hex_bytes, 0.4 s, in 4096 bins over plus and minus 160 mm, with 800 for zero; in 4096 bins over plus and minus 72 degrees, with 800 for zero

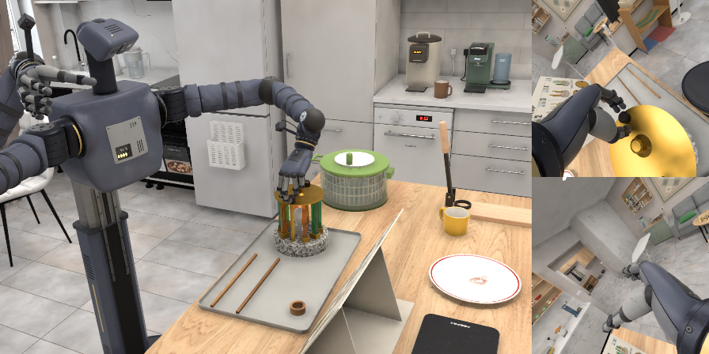R -369 219 960, 92 13 -37, -37 -5 -93, 96, tips 15 -12 123, 21 106 124, 4 106 125, -13 107 122, -28 104 102. L 35 671 1412, 0 100 1, 57 -1 82, 33, tips 15 -22 125, 24 -70 125, 6 -70 126, -10 -42 58, -22 -40 52. Camera 866, -2 40 92, 100 6 0

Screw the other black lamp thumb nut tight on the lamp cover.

8007FF8008008008000008008008008008008008008008008008008008008008007FE8037FE801802419A6180080080080080080080080080080180F8297FA7F1817
